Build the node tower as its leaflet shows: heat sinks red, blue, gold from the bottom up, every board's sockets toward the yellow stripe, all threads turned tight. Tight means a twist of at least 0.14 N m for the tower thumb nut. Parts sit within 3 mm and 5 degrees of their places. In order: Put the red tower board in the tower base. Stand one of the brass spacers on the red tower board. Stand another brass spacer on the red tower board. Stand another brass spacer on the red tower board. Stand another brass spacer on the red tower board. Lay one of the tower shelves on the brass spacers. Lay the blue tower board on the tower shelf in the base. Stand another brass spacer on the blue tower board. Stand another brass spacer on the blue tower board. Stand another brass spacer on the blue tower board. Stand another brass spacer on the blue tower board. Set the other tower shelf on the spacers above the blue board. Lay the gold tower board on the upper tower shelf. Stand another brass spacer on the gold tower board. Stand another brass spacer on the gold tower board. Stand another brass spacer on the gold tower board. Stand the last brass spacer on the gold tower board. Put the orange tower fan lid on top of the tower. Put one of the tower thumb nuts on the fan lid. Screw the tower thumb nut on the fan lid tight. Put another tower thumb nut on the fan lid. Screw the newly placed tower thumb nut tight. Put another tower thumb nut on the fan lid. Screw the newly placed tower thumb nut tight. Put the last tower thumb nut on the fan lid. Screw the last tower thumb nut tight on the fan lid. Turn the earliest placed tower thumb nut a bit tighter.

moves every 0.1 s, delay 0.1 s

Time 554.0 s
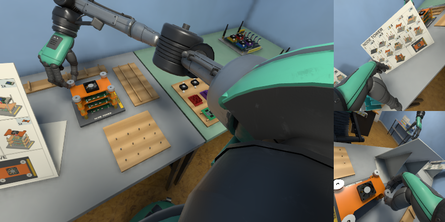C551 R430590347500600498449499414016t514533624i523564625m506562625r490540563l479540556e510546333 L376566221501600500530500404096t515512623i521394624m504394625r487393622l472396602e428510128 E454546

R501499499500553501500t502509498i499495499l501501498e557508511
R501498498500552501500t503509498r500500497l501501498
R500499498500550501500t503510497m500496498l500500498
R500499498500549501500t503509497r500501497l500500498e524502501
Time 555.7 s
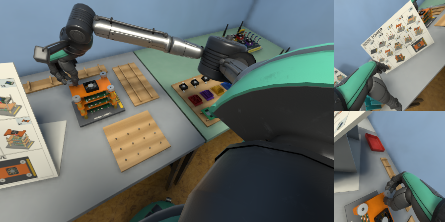C551 R431589346499600500404499528017t514530624i524563625m506562625r490542556l478542551e539552338 L376566221500600500530500404096t515512623i521394624m504394625r487393622l472396602e428510128 E454546

R501497502499449500500t500497500i500504500m500503500
R500499502499448501500t500496500m500504500r500499502l500499501
R499500501499448501500t501497500m500504500r500499506l500498505
R499502500500448500500r500499505l500499504
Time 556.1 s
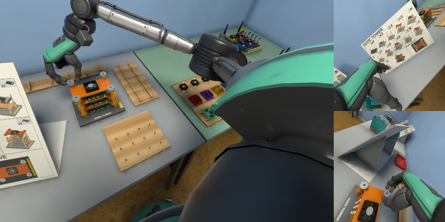C551 R431588347499600499406499465023t514528624i524566625m506565625r490542556l478542551e531552338 L376566221500600500530500405096t515512623i521394624m504394625r487393622l472396602e428510128 E454546

R499502499500448500500m500501500l500499503
R499503499500452500500r500500502l500500502
R499503499500460500500i500501500r500500502
R500503500500468500500r500500502l501500502
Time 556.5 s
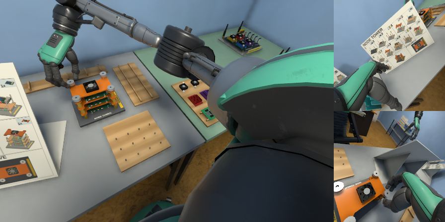C551 R430589347499600497463497407027t515526624i524567625m506568625r490540562l478540556e508546332 L376566221500600500530500404096t515512623i521394624m504394625r487393622l472396602e428510128 E454546

R501501500501482499500r500500502
R501500500501494499500r500500502l500500502
Rr500500502l500500502
hold
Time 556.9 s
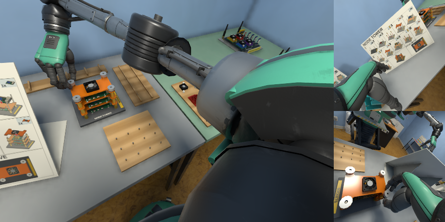C551 R430589347500600497492497400027t515526624i524568625m506568625r490540564l479540558e495540325 L376566221501600500530500405096t515512623i521394624m504394625r487393622l472396602e428510128 E454546

hold
Rt500501500i500501500l501499500
Rt500505500i500496500m500496500
R500499500i500496500
